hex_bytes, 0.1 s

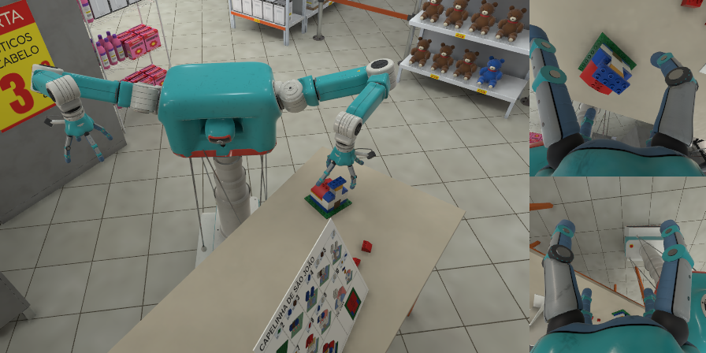R -583 811 975, 0 100 0, 69 0 72, 126, tips 0 -73 123, 72 0 123, 0 72 123, -72 0 123. L 229 963 982, -1 100 0, 53 0 -85, 108, tips 0 61 123, 94 0 110, 0 -61 124, -95 0 110. Base. Camera 1137, -2 70 71, 100 3 0

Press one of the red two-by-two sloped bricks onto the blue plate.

8008008008008008000008008008008008008008008008008008008007F386F7FF8037FF8844258007F380180080080080082B803800800800800800800
